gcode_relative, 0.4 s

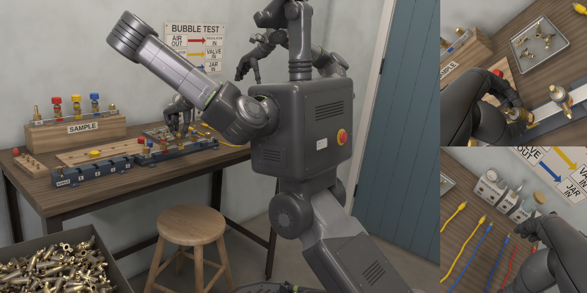R 452 -223 235, 0 0 -100, 100 0 0, 96, tips 15 -12 123, 21 106 124, 4 106 125, -13 107 122, -28 104 102. L 444 121 78, 0 -1 -100, -100 -8 0, 16, tips 15 -30 124, 24 -61 125, 7 -61 125, -10 -43 56, -22 -42 51. Base. Camera -509 857 479, 67 -66 -35, -69 -73 6

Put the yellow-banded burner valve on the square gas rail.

T1 G91 G1 X0.2 Y0.0 Z-0.1
T2 G91 G1 X0.5 Y-0.2 Z0.0 A0.1 B0.1 C-1.5 S20.5
T2 M100 (thumb) -0.4 11.3 2.3
T2 M100 (index) 0.8 -7.6 1.5
T2 M100 (middle) 0.1 -6.7 1.5
